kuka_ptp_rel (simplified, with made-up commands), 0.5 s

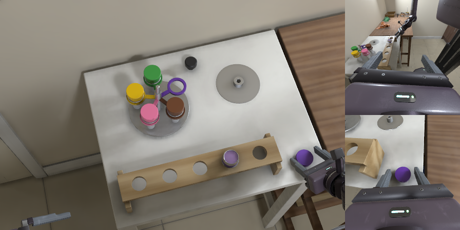R joints 15 97 -99 110 45 -14 -95, 312 -495 27, 76 -11 -64, -14 -99 0, 64. L joints 63 69 -68 107 -55 55 -151, 402 121 287, -27 -91 -32, -94 32 -12, 110. Torso joints 791. Base. Camera 150 45 1323, 33 -22 -92, -57 -82 0

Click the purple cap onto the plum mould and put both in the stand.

R: PTP_REL {A1 -0.18, A2 -1.26, A3 -0.12, A4 -1.23, A5 0.31, A6 -0.06, A7 0.08}
R: GRIP(26.7)
